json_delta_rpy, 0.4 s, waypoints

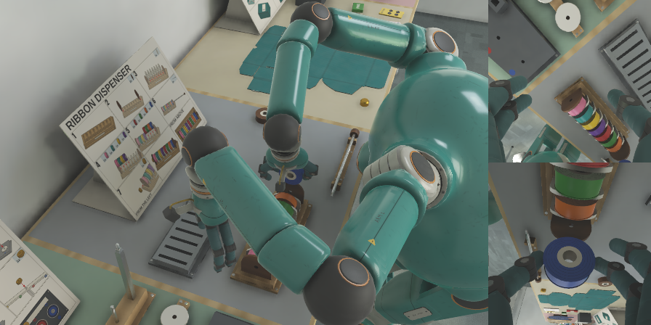R 319 106 915, 2 -45 -89, 99 16 -6, 61, tips 0 -36 146, 12 52 147, -12 33 148. L 382 402 983, 0 1 -100, 72 -69 -1, 88, tips 0 52 145, 12 -54 146, -12 -51 147. Base. Camera 101 935 1750, 27 -68 -68, -93 -37 -1

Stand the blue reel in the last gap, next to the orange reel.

{"right": {"position": {"x": -1.1, "y": 2.8, "z": -3.0}, "rotation": {"roll": -0.2, "pitch": -0.2, "yaw": 0.0}, "grip": 0.36, "thumb": {"thumb_x": 0.0, "thumb_y": 9.2, "thumb_z": -1.4}, "index": {"index_x": 0.0, "index_y": 0.3, "index_z": 0.0}, "middle": {"middle_x": 0.0, "middle_y": -15.7, "middle_z": -3.1}}, "left": {"position": {"x": 0.1, "y": -0.6, "z": 0.7}, "grip": 0.69, "thumb": {"thumb_x": 0.0, "thumb_y": -0.2, "thumb_z": 0.0}, "index": {"index_x": 0.0, "index_y": -0.3, "index_z": 0.1}, "middle": {"middle_x": 0.0, "middle_y": 0.2, "middle_z": 0.0}}, "base": {"forward": 0.1, "left": -0.1, "turn_left": 0.0}}
